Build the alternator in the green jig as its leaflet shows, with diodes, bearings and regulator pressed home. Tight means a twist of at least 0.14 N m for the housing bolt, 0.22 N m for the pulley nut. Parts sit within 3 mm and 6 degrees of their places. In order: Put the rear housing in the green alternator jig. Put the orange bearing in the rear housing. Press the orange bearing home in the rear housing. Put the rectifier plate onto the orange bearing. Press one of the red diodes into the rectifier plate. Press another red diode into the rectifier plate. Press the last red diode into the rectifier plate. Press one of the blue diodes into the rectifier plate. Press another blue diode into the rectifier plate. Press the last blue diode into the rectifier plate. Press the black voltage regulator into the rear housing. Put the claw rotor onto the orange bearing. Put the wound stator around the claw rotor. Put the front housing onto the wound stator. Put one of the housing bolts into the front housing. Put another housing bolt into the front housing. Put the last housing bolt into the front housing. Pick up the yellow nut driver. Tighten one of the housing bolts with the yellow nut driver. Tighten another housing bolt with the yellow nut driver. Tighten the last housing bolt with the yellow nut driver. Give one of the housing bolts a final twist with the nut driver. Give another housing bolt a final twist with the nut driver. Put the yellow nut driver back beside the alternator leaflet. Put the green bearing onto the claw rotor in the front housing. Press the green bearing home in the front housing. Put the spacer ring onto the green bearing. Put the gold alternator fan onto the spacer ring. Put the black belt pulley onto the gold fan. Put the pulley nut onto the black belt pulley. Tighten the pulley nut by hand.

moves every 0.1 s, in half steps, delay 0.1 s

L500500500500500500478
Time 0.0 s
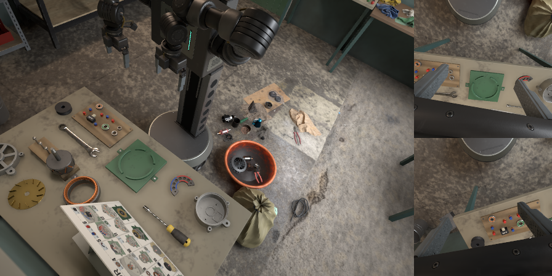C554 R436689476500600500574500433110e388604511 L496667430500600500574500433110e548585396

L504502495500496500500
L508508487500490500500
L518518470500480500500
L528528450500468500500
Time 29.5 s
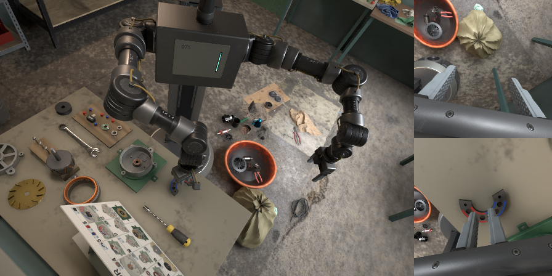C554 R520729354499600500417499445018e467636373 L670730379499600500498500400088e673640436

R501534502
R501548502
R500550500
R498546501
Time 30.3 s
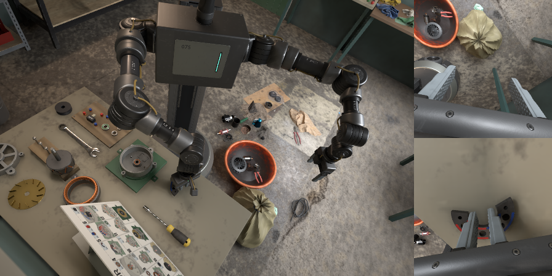C554 R520743354499600500417499445018e469646372 L670730379499600500498500400088e673640436

R500510500
hold
hold
R498500501
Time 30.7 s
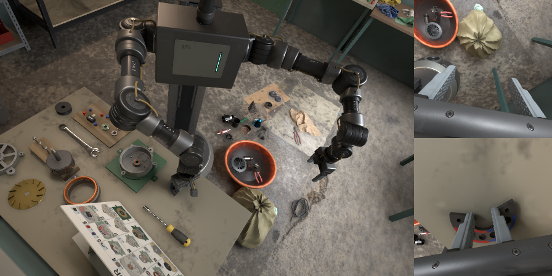C554 R520745354499600500417499444030e470647372 L670730379499600500498500400088e673640436

hold
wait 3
R500490500
R500476500
R500454500
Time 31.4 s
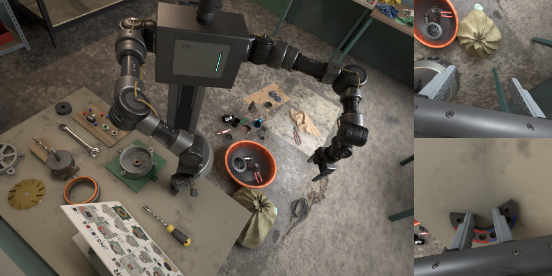C554 R520744354500600500417499444031e469646372 L670730379499600500498500400088e673640436

R498438501
R497432502500496500500
R489438505500490500500
R475458511502474499500
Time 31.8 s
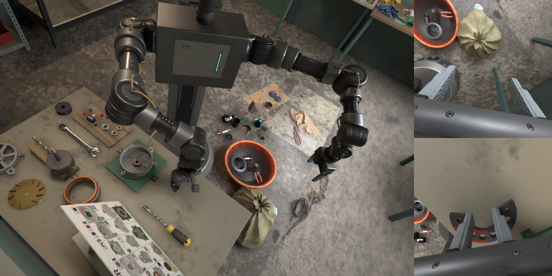C554 R520731354500600499418499443031e466637372 L670730379499600500498500400088e673640436

R459476518502456499500
R438490528501436502500e445468503
R428494533500422500500e435466506
R420494536500414500500
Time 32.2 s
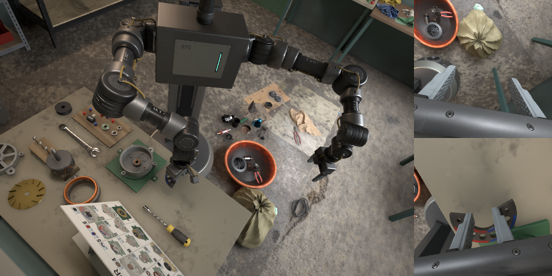C554 R508727360500600499450499413031e455630373 L670730379499600500498500400088e673639436

R417494539500410500500
R417494539501408502500
R417496539503410500500
R418494538503410500500
